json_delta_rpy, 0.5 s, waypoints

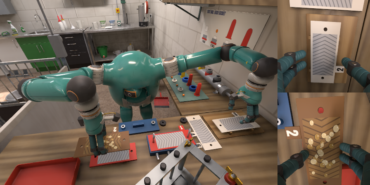R 513 -164 136, 2 2 -100, 100 0 2, 58, tips 0 -37 145, 12 38 147, -12 38 147. L 451 444 101, 0 0 -100, -100 0 0, 68, tips 0 43 145, 12 -42 147, -12 -42 147. Base. Camera 797 -46 552, -80 8 -60, 13 99 -5

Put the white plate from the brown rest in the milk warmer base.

{"right": {"position": {"x": 44.1, "y": -175.9, "z": -13.4}, "rotation": {"roll": -0.4, "pitch": -0.3, "yaw": 0.0}, "grip": 0.34, "thumb": {"thumb_x": 0.0, "thumb_y": 32.4, "thumb_z": -10.8}, "index": {"index_x": 0.0, "index_y": -26.4, "index_z": -6.0}, "middle": {"middle_x": 0.0, "middle_y": -27.3, "middle_z": -6.3}}, "left": {"position": {"x": -0.2, "y": -0.1, "z": -0.7}, "rotation": {"roll": 0.1, "pitch": 0.1, "yaw": 0.0}, "thumb": {"thumb_x": 0.0, "thumb_y": 0.3, "thumb_z": 0.0}, "index": {"index_x": 0.0, "index_y": -0.8, "index_z": 0.0}, "middle": {"middle_x": 0.0, "middle_y": -0.8, "middle_z": 0.0}}}
